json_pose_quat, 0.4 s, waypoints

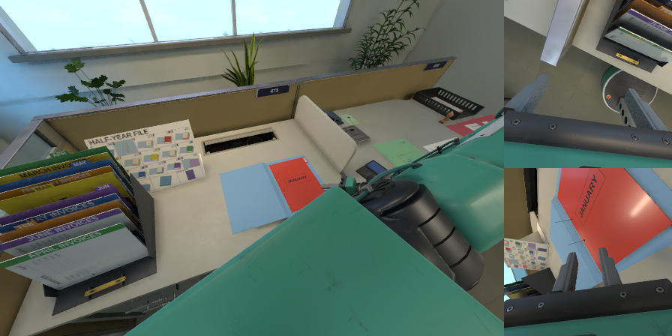R 265 -528 105, 74 32 -59, -49 -35 -80, 30. L 481 537 434, 0 0 -100, 0 -100 0, 110. Base. Head -34 50. Camera 116 -43 720, 53 -36 -77, -56 -83 0
{"right": {"position": [0.265, -0.528, 0.105], "rotation": [0.361, -0.775, 0.442, -0.272], "gripper": 0.030}, "left": {"position": [0.481, 0.537, 0.434], "rotation": [0.000, 1.000, 0.000, -0.001], "gripper": 0.110}, "base": [0.000, 0.000, 0.000], "head": [-0.593, 0.872]}

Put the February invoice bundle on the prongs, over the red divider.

{"right": {"position": [0.387, -0.462, 0.153], "rotation": [0.401, -0.834, 0.227, -0.304]}, "left": {"rotation": [0.000, 1.000, 0.001, -0.001]}}
